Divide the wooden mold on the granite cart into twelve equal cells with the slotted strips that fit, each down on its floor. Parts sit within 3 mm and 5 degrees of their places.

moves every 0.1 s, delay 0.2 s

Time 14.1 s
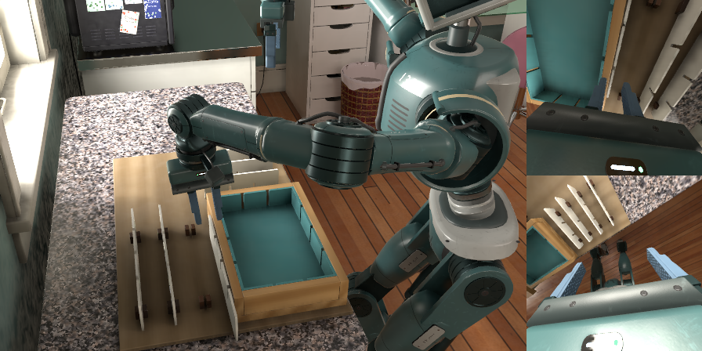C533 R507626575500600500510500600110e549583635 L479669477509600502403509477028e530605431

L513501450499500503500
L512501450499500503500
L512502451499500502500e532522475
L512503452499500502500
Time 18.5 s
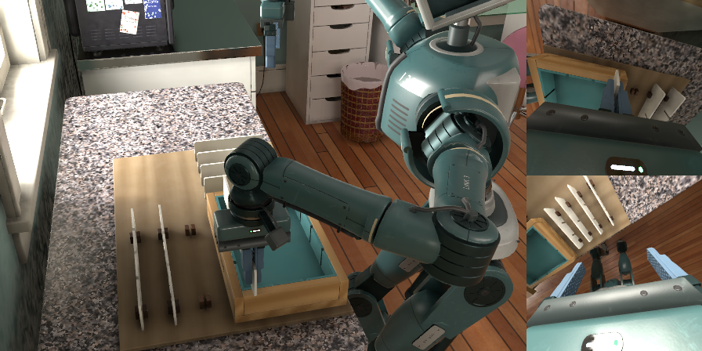C533 R507625575500600500510500600110e549583635 L502666437499600500403499476004e568623404

L532506523
L525507518
L516506512
L507503506
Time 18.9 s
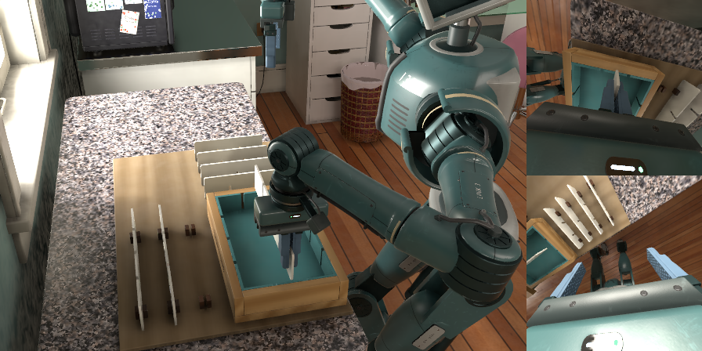C533 R507625575500600500510500600110e549583635 L516668448499600500403499476004e575628402

hold
L500500500
hold
hold
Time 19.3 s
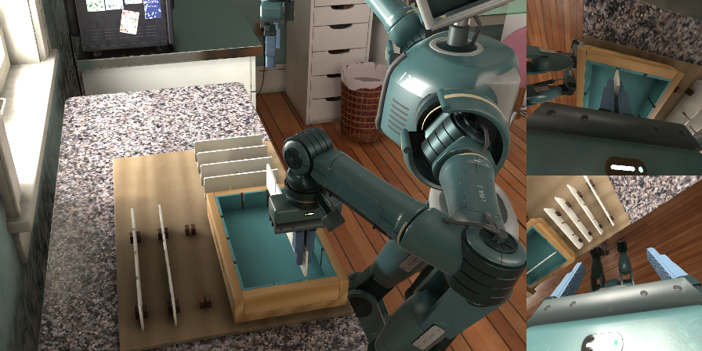C533 R507625575500600500510500600110e549583635 L521669451499600501403499476004e576629402

L500501499
L500503499499500500500
L500505499
L500506500
L500506500
L500505500
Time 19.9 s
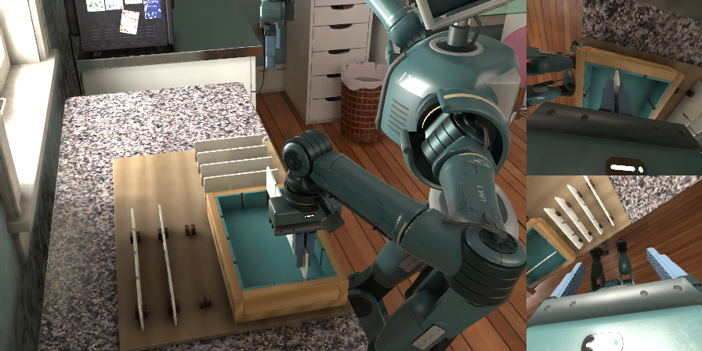C533 R507625575500600500510500600110e549583635 L521671451499600500403499476004e576629402

L500505500
L500505500
L500505500
L500506500
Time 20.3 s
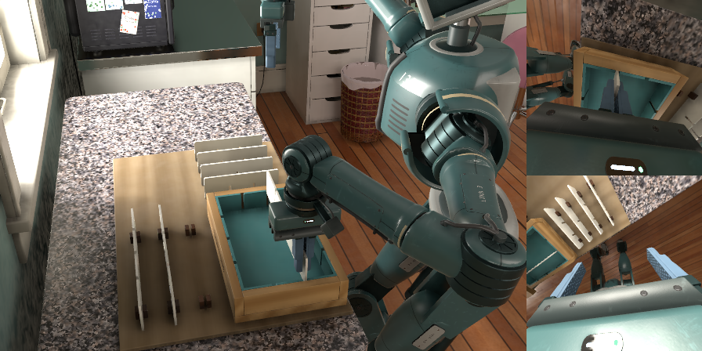C533 R507625575500600500510500600110e549583635 L521673451499600500403499476004e577629402

L500506500
L500505500
L500505500
L500505500
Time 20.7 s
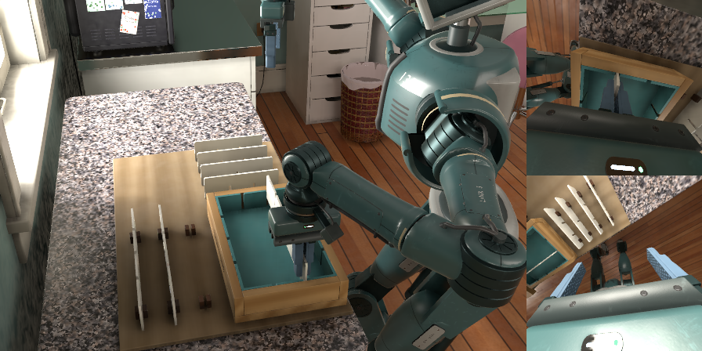C533 R507625575500600500510500600110e549583635 L520676451499600500403499476004e577630402

L500505500
L501506500
L501506500
L500505500
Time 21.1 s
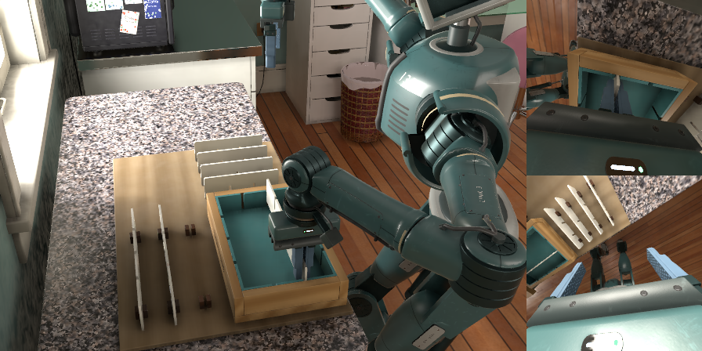C533 R507625575500600500510500600110e549583635 L520678451499600500403499476004e577630402

L500505500
L500504500
L500502500
hold
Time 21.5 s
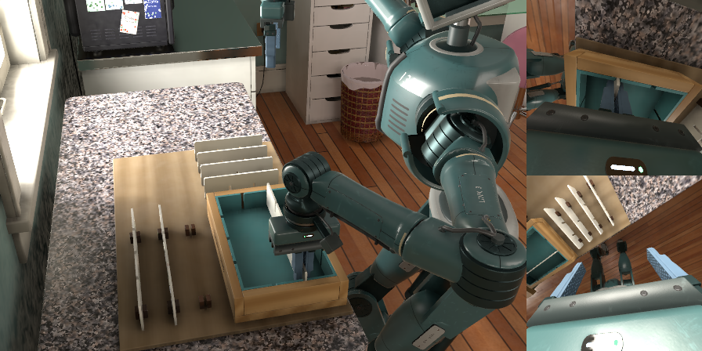C533 R507625575500600500510500600110e549583635 L521681451499600500403499476004e578630402

hold
L500500500
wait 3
L500500500500500500510
hold
hold
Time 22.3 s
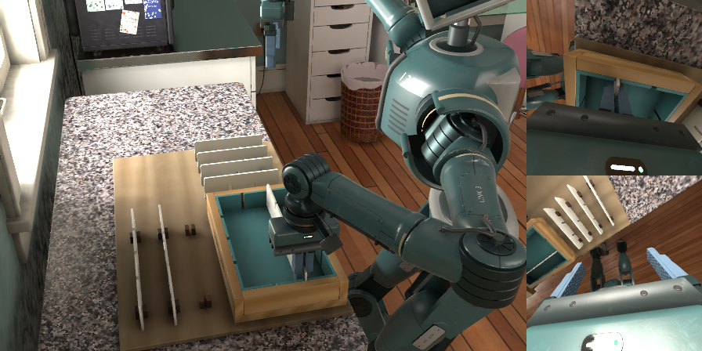C533 R507625575500600500510500600110e549583635 L520681451499600500403499476004e578630402

hold
L500497500500500500515
L500487500
L499476500
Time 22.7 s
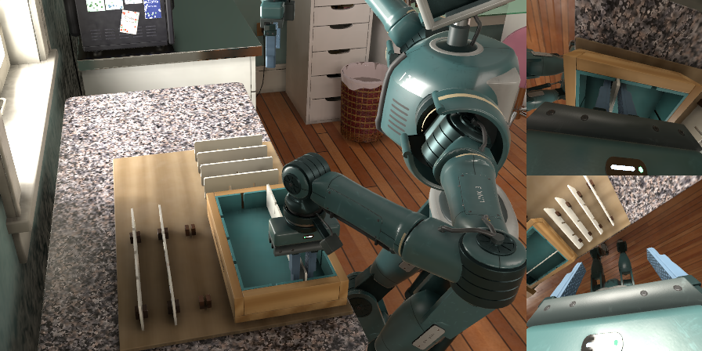C533 R507625575500600500510500600110e549583635 L521681451499600500403499476018e578630402

L495471501
L486473503
L470483505
L456493508
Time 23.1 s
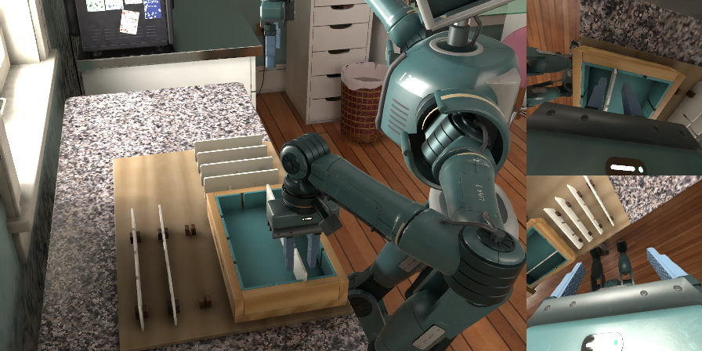C533 R507625575500600500510500600110e549583635 L519670451499600500403499476029e576628402

L450499509
L447500509e458479519
L447501509e460480522
L448500509
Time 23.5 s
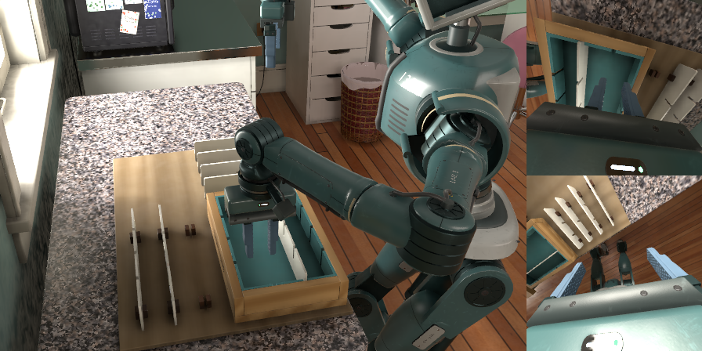C533 R507625575500600500510500600110e549583635 L500667454500600500403500476029e560620407

L447501509
L447501509
L447500509
L448501509
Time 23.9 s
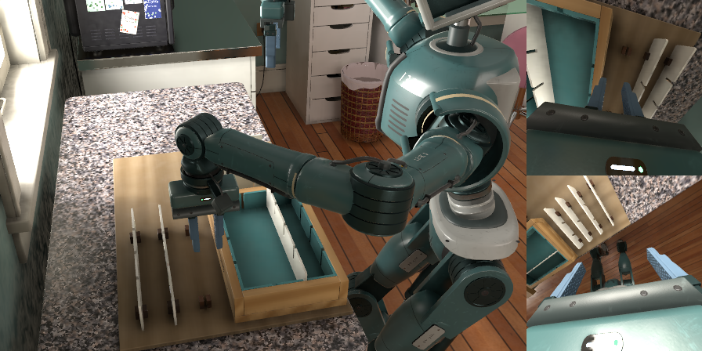C533 R507625575500600500510500600110e549583635 L476667458500600500403500476029e542613417

L449505509
L453509508
L464511506
L478510503
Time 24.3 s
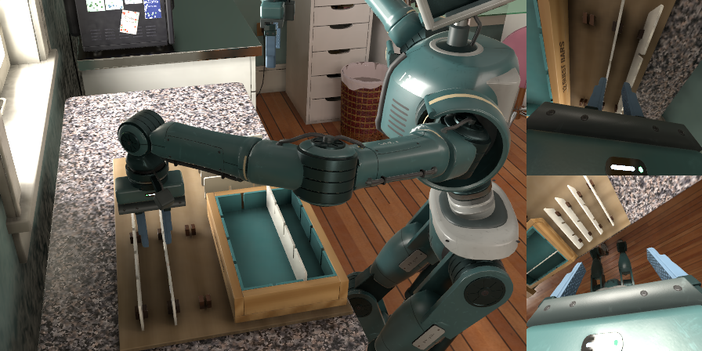C533 R507625575500600500510500600110e549583635 L454668462501600501403501476029e526613433

L490505500
hold
hold
L500512500
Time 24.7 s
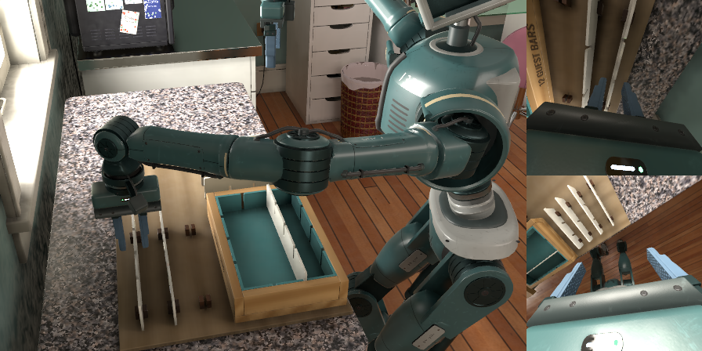C533 R507625575500600500510500600110e549583635 L445671463500600500403500476029e518617445

L500523501500500500487e500507499
L501527500e498507500
L501522500
L501513500
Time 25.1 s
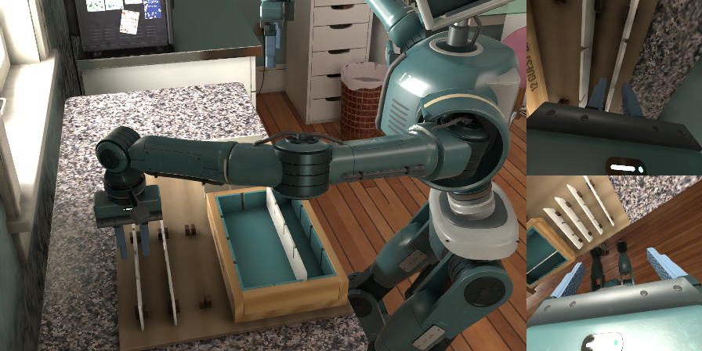C533 R507625575500600500510500600110e549583635 L445678463500600500403500476024e518618444

L500505500
hold
L500499500500500500485
hold
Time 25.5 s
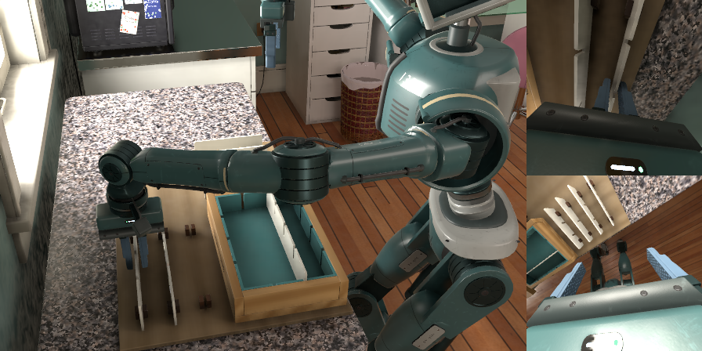C533 R507625575500600500510500600110e549583635 L446683463500600500403500476016e518620444

hold
L500500500
L500498500
L500488500
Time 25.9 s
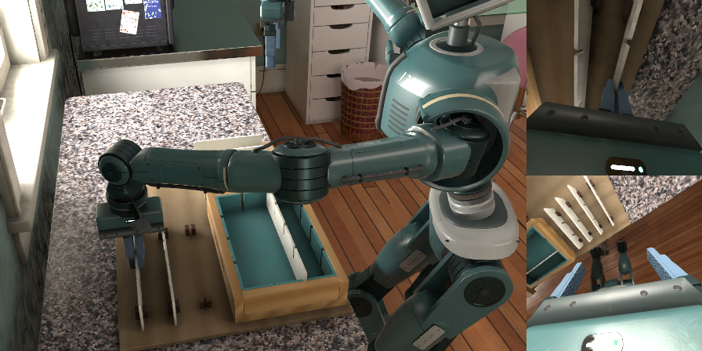C533 R507625575500600500510500600110e549583635 L446683463500600500403500476004e518620444

L500475500
L500462501
L503454501
L514459503
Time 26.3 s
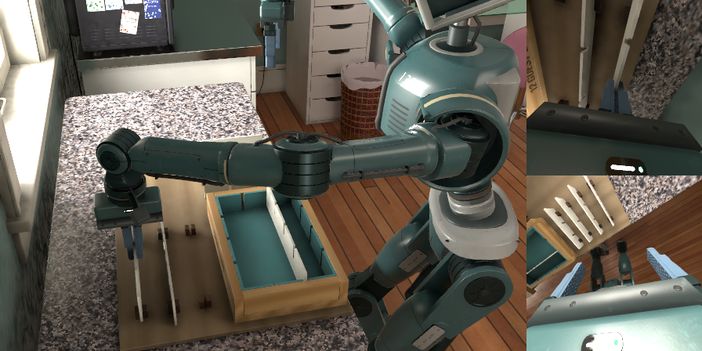C533 R507625575500600500510500600110e549583635 L446675463500600500403500476004e518618444

L526470506
L538485508
L548496511
L551501512
